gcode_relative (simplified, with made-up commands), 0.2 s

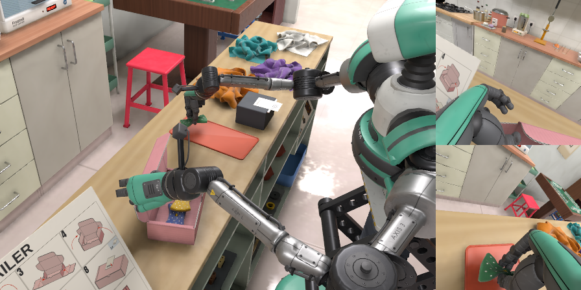R 581 -368 53, 0 1 -100, 50 -87 -1, 8, tips 14 25 125, 24 47 125, 7 49 126, -10 43 56, -22 42 51. L 622 157 203, 26 -71 -65, -91 -40 8, 40, tips 15 -19 124, 24 -74 125, 6 -74 125, -10 -40 66, -21 -39 60. Base. Camera 410 885 873, 5 -80 -59, -99 -10 5

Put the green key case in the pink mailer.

T1 G91 G1 X0.1 Y0.2 Z10.7 A0.0 B0.0 C0.0 S0.0
